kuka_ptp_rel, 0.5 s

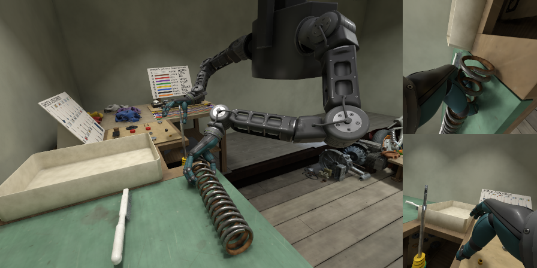R joints 42 72 -79 127 -31 -32 125, 491 -170 937, 43 50 -75, 87 0 50, 92, tips 15 -6 124, 21 101 125, 4 101 125, -12 101 121. L joints 20 34 -48 108 -13 -87 29, 519 249 836, 8 61 -79, -99 11 -1, 43, tips 16 -19 123, 21 -75 124, 4 -79 125, -13 -73 121. Torso joints 374. Base. Camera 697 738 1182, -33 -88 -35, -93 37 -7

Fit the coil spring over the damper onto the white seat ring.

R: PTP_REL {A1 0.05, A2 0.03, A3 0.01, A4 -0.02, A5 0.05, A6 0.05, A7 -0.02}
R: GRIP(92.0)
L: PTP_REL {A1 0.70, A2 1.37, A3 2.35, A4 3.96, A5 5.27, A6 -0.93, A7 -0.16}
L: GRIP(28.3)
L: SET_index({index_x -0.1, index_y 2.0, index_z -1.0})
L: SET_ring({ring_x 0.9, ring_y 5.2, ring_z -0.9})
